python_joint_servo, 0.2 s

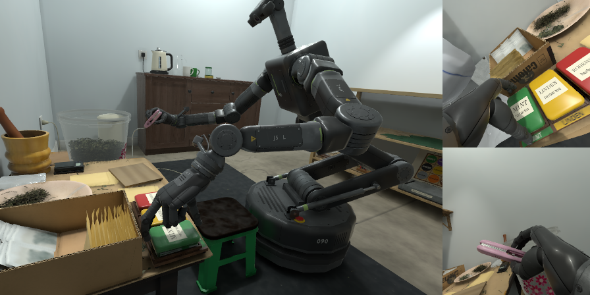R joints 63 24 -23 51 -31 48 117, 753 -177 161, 28 94 -20, 79 -10 61, 23, tips 9 27 123, 24 65 124, 7 66 124, -11 43 56, -22 42 51. L joints 32 65 -9 86 46 -50 31, 575 570 57, 1 2 -100, -91 -40 -1, 96, tips 14 13 123, 24 -106 124, 6 -106 126, -10 -40 66, -22 -40 59. Torso joints 22. Base. Camera 538 1031 379, -11 -95 -28, -99 9 8
right.servo_j([1.092, 0.422, -0.405, 0.896, -0.545, 0.841, 2.033])
right.gripper.move(0.023)
right.move_thumb(0.009, 0.027, 0.123)
right.move_index(0.024, 0.065, 0.124)
right.move_middle(0.007, 0.066, 0.124)
right.move_ring(-0.011, 0.043, 0.056)
right.move_little(-0.022, 0.042, 0.051)
left.servo_j([0.556, 1.136, -0.156, 1.497, 0.805, -0.878, 0.548])
left.gripper.move(0.096)
left.move_thumb(0.014, 0.013, 0.123)
left.move_index(0.024, -0.106, 0.124)
left.move_middle(0.006, -0.106, 0.126)
left.move_ring(-0.010, -0.040, 0.066)
left.move_little(-0.022, -0.040, 0.059)
torso.move(0.022)
base.move(0.000, 0.000, 0.000)

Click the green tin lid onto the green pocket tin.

right.servo_j([1.020, 0.480, -0.475, 1.148, -0.615, 0.558, 2.105])
right.gripper.move(0.009)
right.move_thumb(0.012, 0.044, 0.118)
right.move_index(0.023, 0.058, 0.122)
right.move_middle(0.006, 0.058, 0.121)
right.move_ring(-0.010, 0.043, 0.056)
right.move_little(-0.021, 0.042, 0.051)
left.servo_j([0.481, 1.212, -0.088, 1.610, 0.830, -0.927, 0.619])
left.move_index(0.024, -0.106, 0.125)
left.move_ring(-0.010, -0.041, 0.066)
